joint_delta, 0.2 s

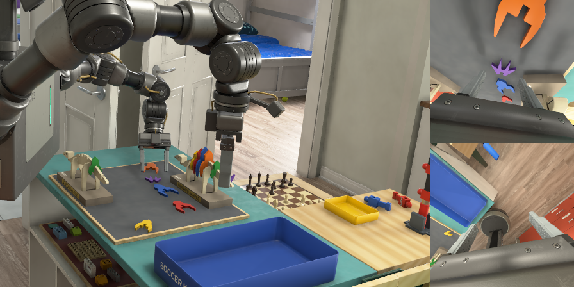R joints 137 20 -132 83 -75 45 143, 566 -263 1164, 0 0 -100, 0 -100 0, 110. L joints 41 82 -61 62 -75 33 -10, 337 647 815, 11 -48 -87, 97 23 0, 70. Torso joints 714. Camera 549 -1401 1577, 0 95 -30, 100 3 9

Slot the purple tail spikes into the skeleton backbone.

L500498499497500499499500
